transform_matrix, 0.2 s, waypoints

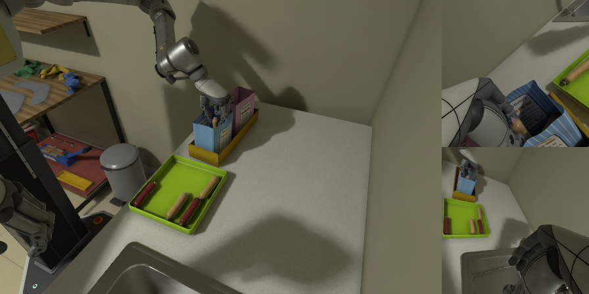R 580 -239 272, 0 0 -100, 70 71 0, 31, tips 15 27 134, 25 74 136, 6 74 135, -11 75 132. L 600 350 110, 0 3 -100, -100 9 0, 9, tips 16 -33 134, 16 -68 135, 7 -47 77, -11 -44 68. Base. Camera 929 -298 607, -33 69 -64, 91 42 -1
right matrix: -0.711 0.703 0.002 0.580 0.703 0.711 -0.005 -0.239 -0.005 -0.002 -1.000 0.272; gripper: 0.031; thumb: 0.015 0.027 0.134; index: 0.025 0.074 0.136; middle: 0.006 0.074 0.135; ring: -0.011 0.075 0.132
left matrix: -0.085 -0.996 0.004 0.600 -0.996 0.085 0.033 0.350 -0.034 -0.001 -0.999 0.110; gripper: 0.009; thumb: 0.016 -0.033 0.134; index: 0.016 -0.068 0.135; middle: 0.007 -0.047 0.077; ring: -0.011 -0.044 0.068
base: 0.000 0.000 0.000

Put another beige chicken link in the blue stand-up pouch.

right matrix: -0.711 0.703 0.002 0.579 0.703 0.711 -0.005 -0.239 -0.005 -0.002 -1.000 0.271; thumb: 0.015 0.028 0.134; ring: -0.011 0.074 0.131
left matrix: -0.084 -0.996 0.005 0.601 -0.996 0.084 0.033 0.350 -0.033 -0.002 -0.999 0.110; gripper: 0.014; thumb: 0.016 -0.029 0.134; index: 0.016 -0.073 0.135; middle: 0.007 -0.048 0.079; ring: -0.011 -0.044 0.071
